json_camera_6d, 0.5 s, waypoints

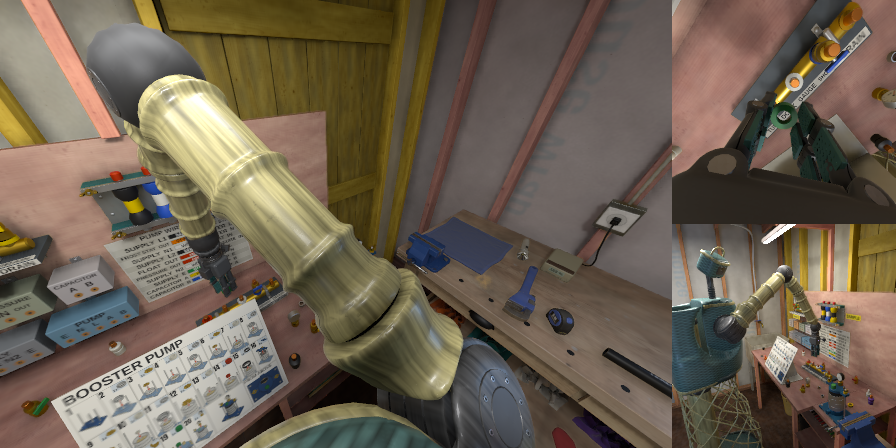R -399 227 808, 1 82 58, 91 23 -34, 31. Base. Head -49 35. Camera 821, 0 -81 -58
{"arm": {"position": [-0.399, 0.227, 0.808], "rotation": [0.408, -0.532, 0.742, 0.913, 0.225, -0.341], "gripper": 0.031}, "base": [0.000, 0.000, 0.000], "head": [-0.859, 0.618]}

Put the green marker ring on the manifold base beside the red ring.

{"arm": {"position": [-0.417, 0.272, 0.824], "rotation": [0.408, -0.525, 0.747, 0.913, 0.227, -0.340], "gripper": 0.000}, "base": [0.000, 0.000, -0.001], "head": [-0.858, 0.619]}
